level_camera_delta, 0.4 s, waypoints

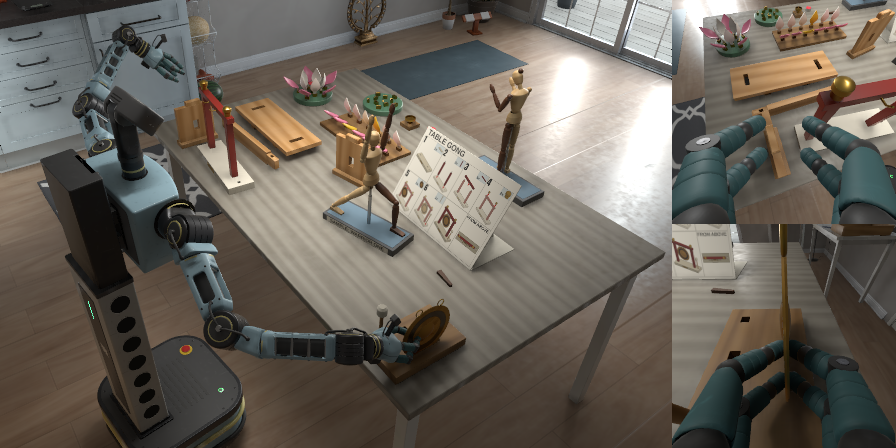R 206 1190 1023, 73 47 49, 55 0 -83, 0, tips 18 -4 130, 19 8 131, -19 8 130, -19 -3 129. L -574 955 2106, 70 69 21, 29 0 -96, 34, tips 18 25 131, 19 -25 131, -19 -25 131, -19 25 131. Base. Camera 1266, 1 62 79, 100 -1 0

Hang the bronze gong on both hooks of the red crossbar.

R497370491501498500500t500534472i500453451m500454454r500541456 L498500500500500500501i500500500m500500500r500500500 B500500500
